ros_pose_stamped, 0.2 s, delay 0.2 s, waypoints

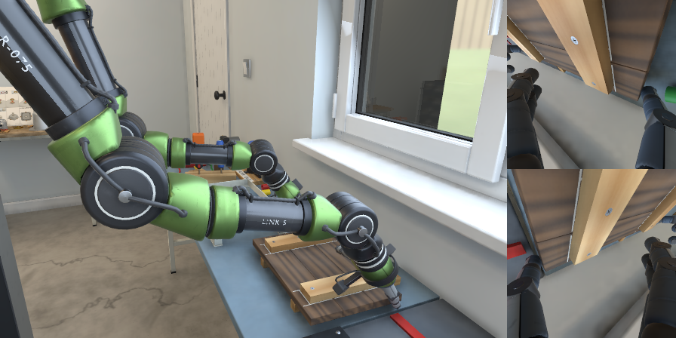R 693 -67 68, 33 68 -66, -48 72 51, 126, tips 0 -76 145, 12 75 147, -12 74 147. L 655 153 70, 55 -53 -65, 20 84 -51, 126, tips 0 76 145, 12 -74 146, -12 -74 146. Base. Camera 344 -666 511, 16 94 -31, 99 -17 0
right_pose: {position: {x: 0.6926, y: -0.0666, z: 0.0684}, orientation: {x: -0.176, y: 0.893, z: 0.332, w: 0.249}}
right_gripper: {position: 0.1261}
right_thumb: {thumb_x: 0.0000, thumb_y: -0.0763, thumb_z: 0.1453}
right_index: {index_x: 0.0115, index_y: 0.0746, index_z: 0.1466}
right_middle: {middle_x: -0.0115, middle_y: 0.0744, middle_z: 0.1467}
left_pose: {position: {x: 0.6551, y: 0.1529, z: 0.0698}, orientation: {x: 0.016, y: 0.909, z: -0.284, w: 0.305}}
left_gripper: {position: 0.1261}
left_thumb: {thumb_x: 0.0000, thumb_y: 0.0756, thumb_z: 0.1451}
left_index: {index_x: 0.0115, index_y: -0.0739, index_z: 0.1464}
left_middle: {middle_x: -0.0115, middle_y: -0.0739, middle_z: 0.1463}
base: {forward: 0.0000, left: 0.0000, turn_left: 0.000}

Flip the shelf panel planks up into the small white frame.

right_pose: {position: {x: 0.6878, y: -0.0475, z: 0.0684}, orientation: {x: -0.177, y: 0.892, z: 0.330, w: 0.253}}
right_thumb: {thumb_x: 0.0000, thumb_y: -0.0743, thumb_z: 0.1454}
right_index: {index_x: 0.0115, index_y: 0.0748, index_z: 0.1464}
right_middle: {middle_x: -0.0115, middle_y: 0.0744, middle_z: 0.1461}
left_pose: {position: {x: 0.6579, y: 0.1342, z: 0.0698}, orientation: {x: 0.012, y: 0.909, z: -0.282, w: 0.307}}
left_thumb: {thumb_x: 0.0000, thumb_y: 0.0750, thumb_z: 0.1453}
left_index: {index_x: 0.0115, index_y: -0.0738, index_z: 0.1464}
left_middle: {middle_x: -0.0115, middle_y: -0.0738, middle_z: 0.1463}
base: {forward: 0.0000, left: 0.0001, turn_left: 0.000}
